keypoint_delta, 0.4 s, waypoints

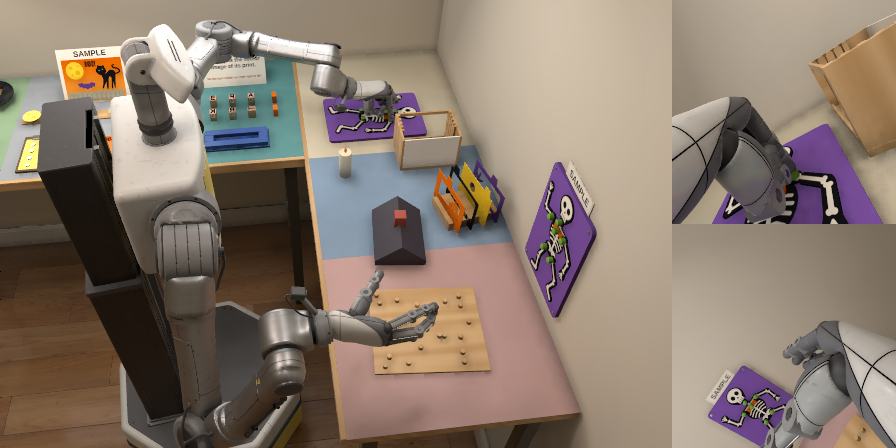R 122 937 667, 68 -3 73, 73 0 -68, 104, tips 9 -10 133, 25 112 135, 7 113 135, -11 113 131. L 160 1201 1494, 46 89 2, -86 45 -22, 0, tips 22 -47 87, 19 -52 135, 6 -47 81, -11 -43 71. Base. Camera 1233, 0 75 66, 100 0 0

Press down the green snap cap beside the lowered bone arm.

R502501501499499500499499500 L500507501498501500499502500t500500500i499499500m500500500r500500500 B500500500
